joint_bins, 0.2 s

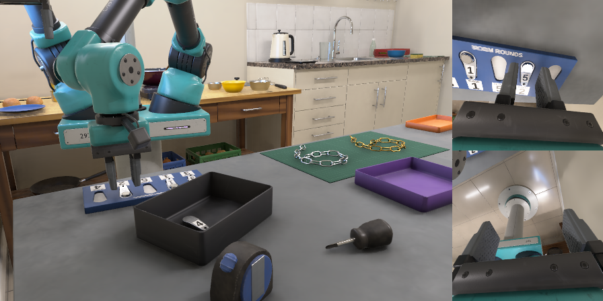R joints -15 18 113 -23 57 29, 527 -228 1076, 0 0 -100, 0 -100 0, 94. L joints -27 64 79 -25 48 50, 688 -70 824, 0 0 -100, 8 -100 0, 28. Camera 1302 -77 1046, -91 29 -29, 31 95 -2

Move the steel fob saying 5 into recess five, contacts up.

128 128 128 128 128 128 255 129 131 126 127 127 128 77
